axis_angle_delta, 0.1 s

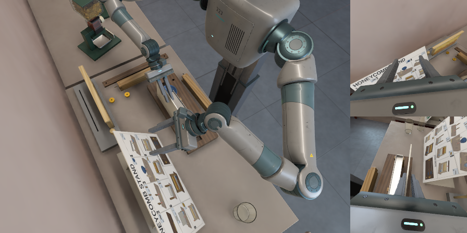R 384 -60 215, 13 69 -71, 98 -18 1, 17. L 618 136 439, 63 -44 -64, -58 -82 0, 73. Base. Camera 728 370 1178, -28 -32 -91, -76 65 1

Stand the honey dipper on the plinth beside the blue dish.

right position: -0.5 -2.2 3.0; rotation: 0.69 0.72 -0.05 0.1
left position: 0.0 0.0 0.0
base: 0.0 0.0 0.0
